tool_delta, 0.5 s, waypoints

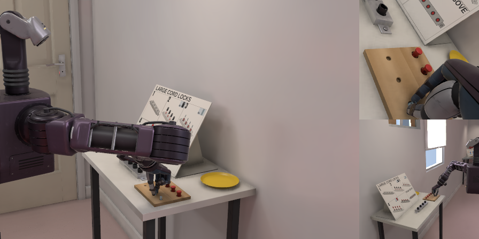R -65 559 1224, 0 100 0, 52 0 85, 0, tips 12 30 105, 14 46 106, 5 37 62, -8 34 55, -17 33 50. Base. Camera 583, 1 25 97, 100 -2 0

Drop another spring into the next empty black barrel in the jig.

R503503482t501502499i501496498m500500497r500500497l500500499 B500500500
